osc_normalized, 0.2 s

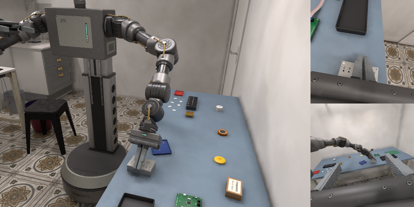R 436 -72 439, 16 98 -7, 98 -15 11, 110. L 688 556 43, 70 -6 -71, -9 -100 0, 4. Camera 1260 738 549, -89 -20 -40, -24 97 4

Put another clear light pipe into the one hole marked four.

[0.000, 0.000, 0.000, 0.000, 0.000, 0.000, -1.00, -0.012, 0.002, 0.008, 0.000, 0.000, 0.000, 0.90]
